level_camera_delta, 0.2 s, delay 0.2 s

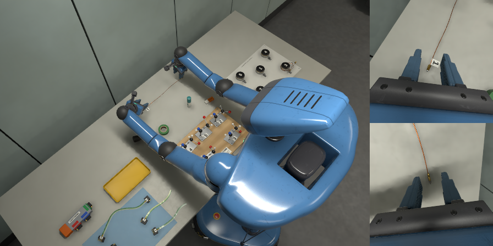R -81 1541 1182, -10 99 12, -65 -16 74, 40. L -286 1535 965, 30 68 67, 88 9 -48, 40. Base. Camera 1608, -2 88 48, 100 3 0

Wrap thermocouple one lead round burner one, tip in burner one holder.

R500524500 L500524500 B500500500
